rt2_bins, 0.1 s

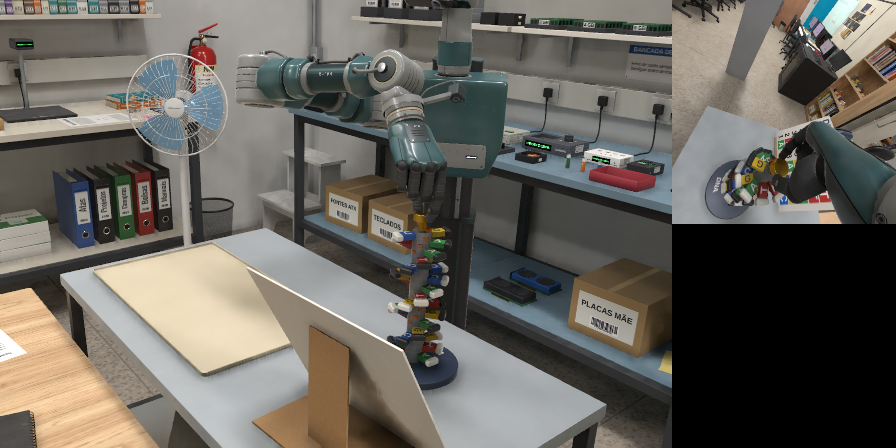R 573 6 1131, 1 1 -100, 86 51 1, 12, tips 13 28 124, 17 65 125, 7 45 63, -10 42 56, -22 42 51. Base. Camera 1581 106 1457, -92 -22 -33, -24 97 2

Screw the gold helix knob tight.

0 128 128 128 128 127 124 255 128 128 128 128 128 128 128 128 128 128 128 128 128 128 128 128 128 128
